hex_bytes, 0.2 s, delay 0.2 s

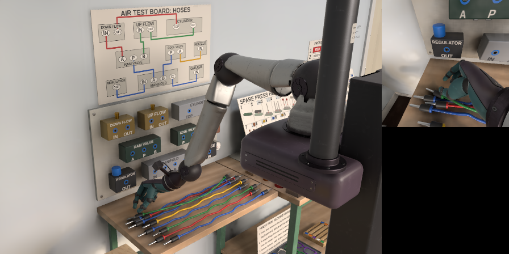R -180 730 1161, -52 79 -33, -54 0 84, 9, tips 15 30 125, 15 64 126, 6 44 74, -10 40 66, -21 39 59. Base. Camera 1604, 0 35 94, 100 0 0

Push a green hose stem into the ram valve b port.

7E9804818800800800E78800800800800800800800800800800800800800800800800800800
